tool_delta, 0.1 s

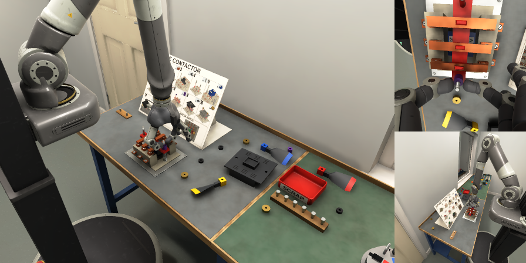R -132 743 911, -2 100 -4, 71 4 71, 14, tips 0 -22 159, 30 95 176, 0 15 160, -30 95 176. Base. Camera 831, -1 60 80, 100 1 0

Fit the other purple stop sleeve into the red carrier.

R500500490500500500525t500488500i500520489m500516500r500517491 B500500500
